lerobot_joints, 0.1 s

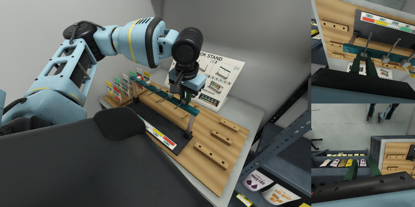R joints 127 41 -83 116 -70 101 -123, 392 -164 1149, 0 0 -100, -34 94 0, 32. L joints 133 60 -103 121 92 -86 67, 449 281 1088, 23 3 -97, -13 99 0, 17. Torso joints 464. Base. Head 51 41. Camera 129 65 1389, 47 58 -66, 78 -63 0
{"right_j1.pos": 127.0, "right_j2.pos": 41.4, "right_j3.pos": -82.8, "right_j4.pos": 115.8, "right_j5.pos": -69.6, "right_j6.pos": 100.8, "right_j7.pos": -122.9, "right_grip.pos": 29, "left_j1.pos": 133.3, "left_j2.pos": 59.7, "left_j3.pos": -102.5, "left_j4.pos": 120.6, "left_j5.pos": 92.2, "left_j6.pos": -86.2, "left_j7.pos": 67.4, "left_grip.pos": 15, "t1.pos": 463.9, "forward.pos": 0.0, "left.pos": 0.0, "turn_left.pos": 0.0, "pan.pos": 51.3, "tilt.pos": 41.5}

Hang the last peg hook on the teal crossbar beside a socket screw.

{"right_j1.pos": 127.0, "right_j2.pos": 41.4, "right_j3.pos": -82.8, "right_j4.pos": 115.8, "right_j5.pos": -69.6, "right_j6.pos": 100.8, "right_j7.pos": -122.9, "right_grip.pos": 29, "left_j1.pos": 132.3, "left_j2.pos": 59.9, "left_j3.pos": -102.9, "left_j4.pos": 121.0, "left_j5.pos": 91.1, "left_j6.pos": -85.4, "left_j7.pos": 67.8, "left_grip.pos": 0, "t1.pos": 463.9, "forward.pos": 0.0, "left.pos": 0.1, "turn_left.pos": 0.0, "pan.pos": 51.2, "tilt.pos": 41.5}
